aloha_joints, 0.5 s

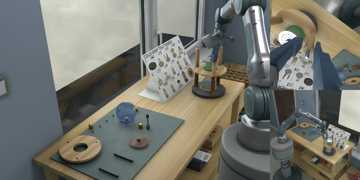R joints 54 35 84 8 58 -73, 430 -490 246, 13 3 -99, -26 96 -1, 36. Torso joints 205. Base. Camera -194 1115 946, 52 -72 -46, -82 -57 -4
[0.935, 0.615, 1.458, 0.146, 1.015, -1.277, 0.39, 0.205, 0.000, 0.000, 0.000]

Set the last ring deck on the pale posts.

[0.935, 0.595, 1.436, 0.142, 1.056, -1.270, 0.39, 0.205, 0.000, 0.000, 0.000]
